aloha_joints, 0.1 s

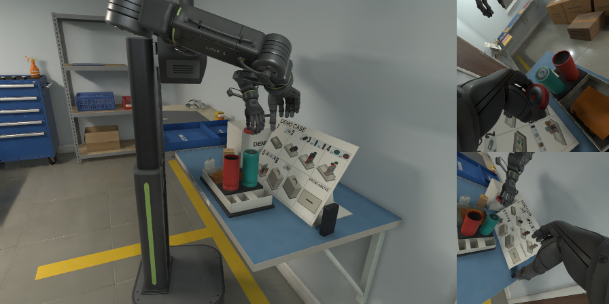R joints 69 116 -86 107 146 -61 -88, 304 -457 1182, 11 17 -98, 53 82 20, 72, tips 12 -3 105, 17 81 105, 3 81 105, -10 81 102, -23 82 89. L joints 81 18 -114 123 40 -43 45, 304 -85 1048, 1 0 -100, -18 98 0, 52, tips 12 -12 105, 17 -77 107, 3 -76 105, -10 -71 102, -23 -73 91. Torso joints 920. Base. Camera 104 -1140 1357, 10 93 -36, 99 -10 3
[1.409, 0.320, -1.987, 2.143, 0.704, -0.754, 0.782, 0.64, 0.012, -0.012, 0.105, 0.017, -0.077, 0.107, 0.003, -0.076, 0.105, -0.010, -0.071, 0.102, -0.023, -0.073, 0.091, 1.206, 2.016, -1.505, 1.864, 2.544, -1.069, -1.530, 0.89, 0.012, -0.003, 0.105, 0.017, 0.081, 0.105, 0.003, 0.081, 0.105, -0.010, 0.081, 0.102, -0.023, 0.082, 0.089, 0.920, 0.000, 0.000, 0.000]

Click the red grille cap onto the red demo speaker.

[1.375, 0.168, -1.970, 2.088, 0.726, -0.737, 0.752, 0.45, 0.014, -0.050, 0.092, 0.017, -0.059, 0.107, 0.004, -0.052, 0.101, -0.010, -0.072, 0.102, -0.023, -0.073, 0.091, 1.206, 2.015, -1.506, 1.861, 2.545, -1.071, -1.532, 0.89, 0.012, -0.003, 0.104, 0.017, 0.081, 0.105, 0.003, 0.082, 0.105, -0.010, 0.082, 0.102, -0.023, 0.081, 0.089, 0.920, 0.000, 0.000, 0.000]
